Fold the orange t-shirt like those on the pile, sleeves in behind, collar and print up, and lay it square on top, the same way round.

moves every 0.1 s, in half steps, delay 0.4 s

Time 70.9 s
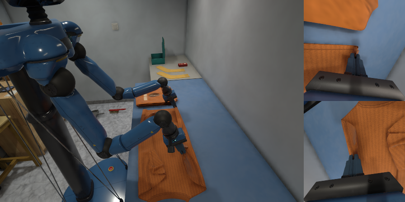C533 R529658381540591502409540496004e437645380 L537677504540591502591460504005e435634492

L516500502 B492502500
L513500501 B493501500
L511500500 B495501500
L508500499 B496501500
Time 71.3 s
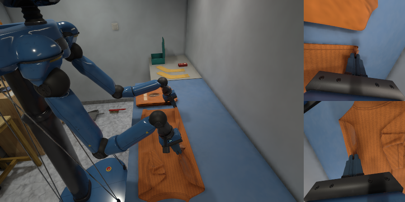C533 R525658380540591502409540496004e432645380 L537677504540591502591460505005e434631492

L504498500
hold
hold
hold
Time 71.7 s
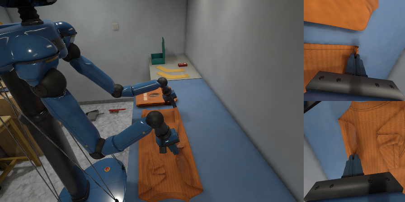C533 R522658380540591502409540496004e430645380 L536677504540591502591459504005e434629492

R491504500501500497500 L494500501501500497500
R480506500499500494500 L487498499501500493500
R473510499500500491500 L482498499500500491500
R469512499501500488500 L480498500500500489500
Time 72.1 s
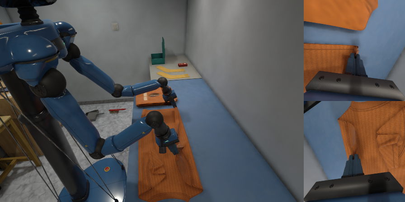C533 R522658380540592502409540496004e430645379 L537677504540591502591459504005e434629492

R464518499501500487500 L478500499501500487500
R460522498500500485500 L475504498502500484500
R453528497500500485500 L473506499502500484500
R451532498500500485500 L473508499501500482500
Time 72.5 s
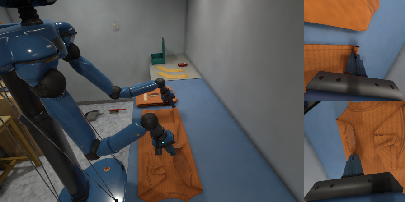C533 R517660380546589503411546496004e420647379 L533677504546589502589454504005e428633491

R453536497501500487500 L476510500501500482490
R457536497501500487500 L478512499501500482500
R466532498501502488500 L482512499500500485500
R473528499501500493500 L487510499501500488500
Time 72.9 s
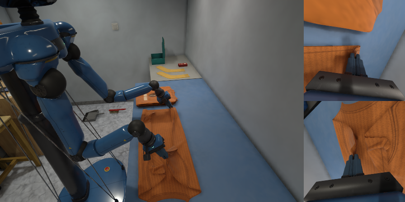C533 R507666380556583503417556496004e401649380 L528678504556583503582444504005e416640490

R478522499500500496500 L489508500501500493500
R482516499500500496500 L491506500500500496500
R487512499500500496500 L493504499500500496500
R488510499 L495502498500500496500
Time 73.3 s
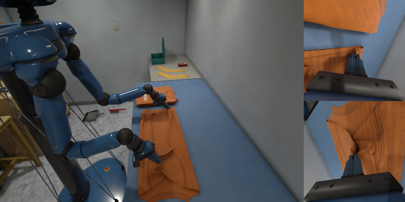C533 R499674379562578503422562496004e386647381 L523680504565576503576435504004e407644489

R494506501 L497502499
hold
R500500500
hold
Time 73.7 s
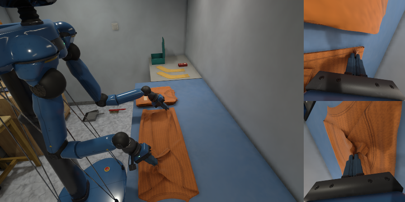C533 R497676379564577503423564496004e381645381 L522681503567574503574433503004e404645489

hold
R496500500 L496498500
R490500498 L488500499
R484502498499500503500 L484500498501500497500
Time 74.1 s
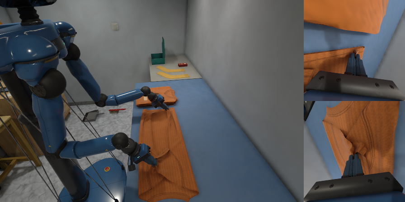C533 R496677379564577503423564496004e380645381 L522682503568574503573432503004e403645488

R482502499500500504500 L482500499
R484502498500500504500 L482500499
R488502499 L487500499
hold
R498500501
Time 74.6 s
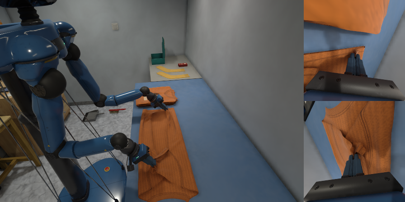C533 R494677379563577503423564496004e378645381 L520682503568573503573432503004e401646488

hold
hold
hold
hold
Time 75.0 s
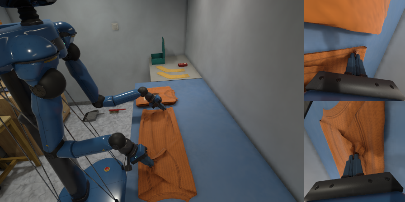C533 R492678379562579503422562496004e376644381 L517682503568573503573432503004e399646488

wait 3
R500498500501500502512 L498500501500500500511
hold
R499500498500500500500
hold
R498500501
hold
hold
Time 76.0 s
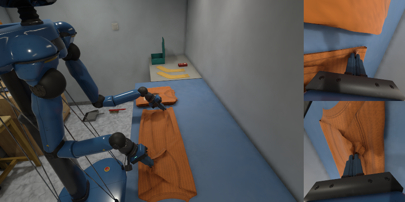C533 R492678379561579503421561496008e377644381 L517682503568573503573432503005e399646488

hold
hold
R497500499501500502500 L497500499499500503500
R493500499500500504500 L493500499500500504500
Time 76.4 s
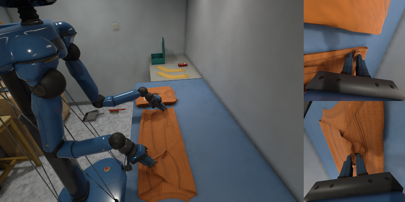C533 R491678379562579503421562496016e376644381 L517682503568573503573432503015e398646488

R488502499500500509500 L488498499499500507500
R485502500499500512500 L486500498498500510500
R482502499499500512500 L485500500499500512500
R480504500499500513500 L482502499499500512500
R478506499500500515500 L478502499499500513500
R473506499498500516500 L473502499500500515500
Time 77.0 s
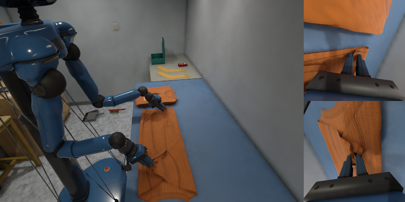C533 R490678379559581503419559496016e377644381 L516682503566575503575434503015e398646488

R468504497498500516500 L471502498499500513500
R464502499498500516500 L466502498499500513500
R464498499500500515500 L464496499500500515500
R469490499500500515500 L467484500500500515500
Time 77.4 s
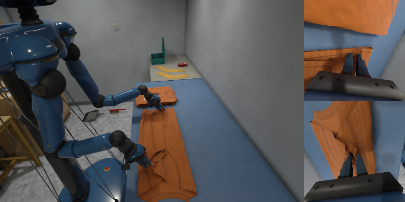C533 R486679379550586503414550496016e378645381 L511682503559581502581441504015e399646488

R475478498499500512500 L473474499498500514500
R484468498500500509500 L479464498498500514500
R493462499501500506500 L487456499499500513500
R503460501 L493452499499500513500
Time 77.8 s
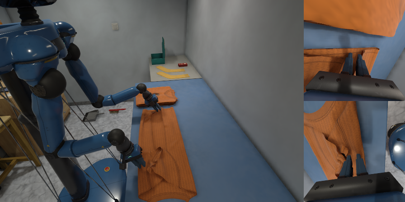C533 R478679378540592502408540496016e377644381 L504682503550587502587450504015e398646488

R510460502 L500452500499500512500
R515462500 L503454501500500509500
R515468500499500498500 L503460501500500509500
R516472502 L504466500500500509500
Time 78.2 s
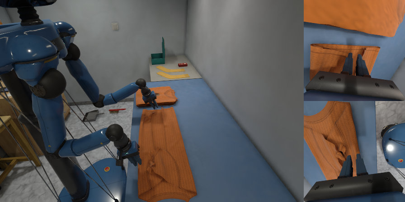C533 R474673378533594502406533496016e380645381 L499675502541591502591459504015e401646488

R514474502501500497500 L504470500501500506500
R513478501 L504472498500500504500
R509486500 L502480499500500504500
R504492500
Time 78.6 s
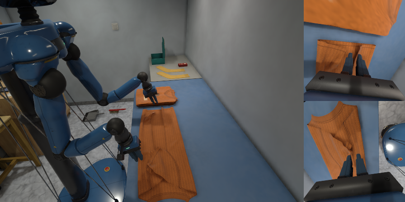C533 R477664378534594501406534496016e388647380 L500664502533594501594467505015e410643490

R500498500
L500500500
hold
R500494500 L500494500
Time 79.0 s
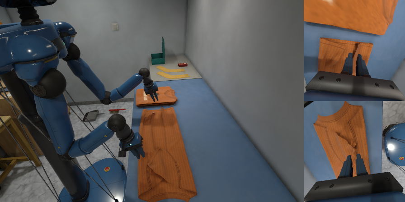C533 R480660379535594502406535496016e392648380 L500659502530595501595470505015e413641490

R500484500e500484500 L500482500e500484500
R500468500e497466499 L500468500e498466501
R500454500e500456500 L500456500e500456500
R499446498e506458499 L497448499e503456501
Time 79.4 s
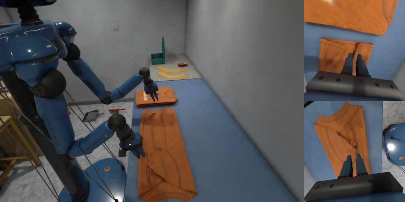C533 R480660379535594502406535496016e392648380 L500659502529596501595470505015e414641490

R500450500e504460500 L500448500e504456500
R500458500e500458500 L500456500e500458500
R500460500e497458499 L500460500e498460501
R500458500e498458501 L500458500e500460500
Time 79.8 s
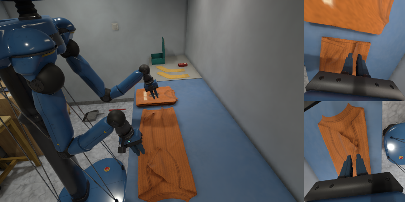C533 R480653379535594502406535496016e393642380 L501652502530596501595470505015e414635490

R500458500e500458500 L500458500e500458500
R500462500e496458500 L500462500e497460499
R500474500e489460500 L500474500e493464499
R500488500e491476500
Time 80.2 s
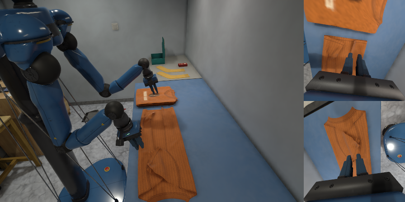C533 R480643378535594502406535496016e393633380 L500642502530596501595470505015e414625490

Re496494500
L500498500
R500498500 L500496500
hold
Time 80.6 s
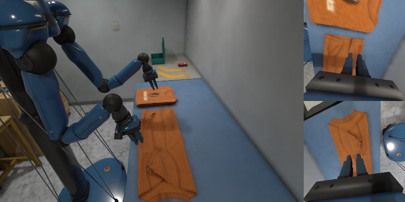C533 R480635379535594502406535496016e392623380 L501634502530596501595470505015e414617490

R498498501500500500527 L500500500500500500527
R497500503 L498500501498496501500
R497502508500502500500 L496500502497494499500
R496502511 L496502502497492499500
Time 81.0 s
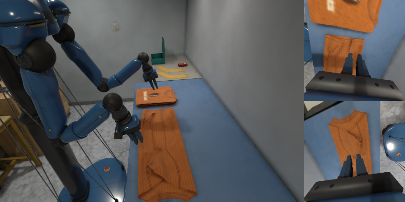C533 R480635379535594502406535496016e392623380 L500634502529596501595470505015e414616490

R495502513500502500500 L496502502498492501500
R494502511 L496502502498490501500
R496502511500502500500 L496502502498490501500
R495502513501504502500 L496502502498490501500
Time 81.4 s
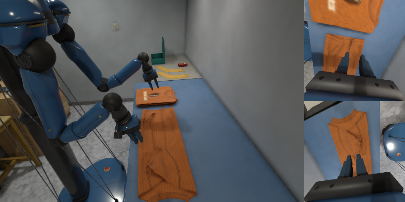C533 R480635379535594502406535497016e391623380 L500634502530596501595470507039e413616490

R496502515 L496502502496490502500
R496502515500502500500 L496504502496490502500
R494504516500504500500 L495504502498488501500
R492504517 L495504502497486499500
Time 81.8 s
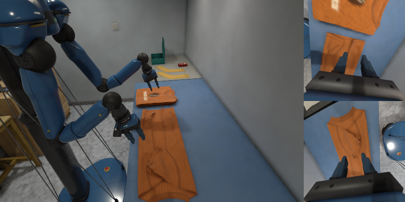C533 R479636382535594501406535498043e390622379 L499635503529596502594471515042e413616490

R493504519501502502500 L495504502496486500500
R491504519501504502500 L493504503496484502500
R492504521 L493504503496484502500
R493506523500504500500 L493506503495482502500
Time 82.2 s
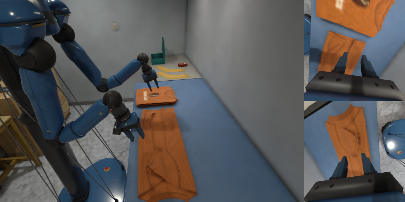C533 R478637385534594500406534500043e389622378 L499636503528596502593472523042e412617490

R491506524501506502500 L493506503495482502500
R489504525501506502500 L493506503496480500500
R490504526501504502500 L491506504496478500500
R489506529501504502500 L491506504495478502500
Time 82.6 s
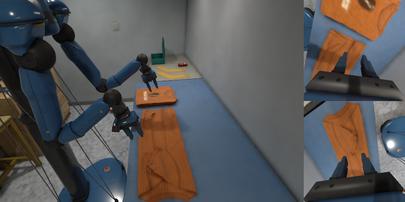C533 R476638390533594500406533503043e388622376 L497637504527596502589474536042e411617490

R490508531501506502500 L491506504495478502500
R488508532501506502500 L491508504494476501500
R489508534501506502500 L491508504492474501500
R487508534501506502500 L489508505492474501500
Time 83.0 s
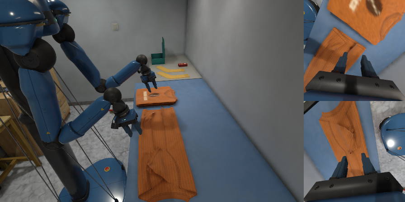C533 R474639396532595498406532507043e389622374 L495639505526597503583476551042e410618490

R488508536501506502500 L489508505493474503500
R486508537501506502500 L489508505493472503500
R486508537501506502500 L489508505494470501500
R487508539501508502500 L489510505492470501500
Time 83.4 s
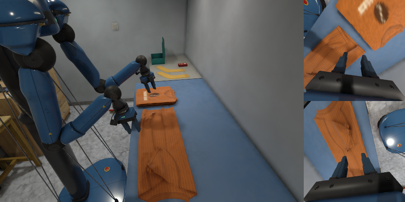C533 R472641402531595497406531511043e390622372 L494640506524597502573480565042e409618490

R485508540501508502500 L489510505492470501500
R485510540501506502500 L489510505492470501500
R486510541502506504500 L487510506493468503500
R486510541502508504500 L486510504493468503500
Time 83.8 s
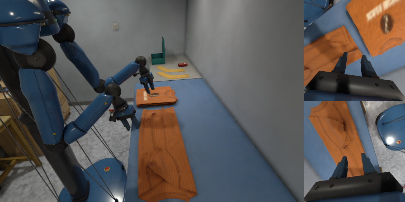C533 R469643410530595496406530516043e393622371 L491642507522597502558485580042e407618490

R484510542501508502500 L488510503492468501500
R484508542501508502500 L489510505492468501500
R485508540502508504500 L487510506492468501500
R485510540502508504500 L487510506490470502500
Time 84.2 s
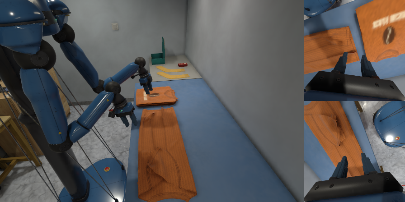C533 R466645419528596494407529521043e397623372 L489644508520598501537491592042e406619491

R486510541501508502500 L487510506490470502500
R486510541501506502500 L489510505493468503500
R485508540501506502500 L488510503493470503500
R485508540501508502500 L488508503492470501500
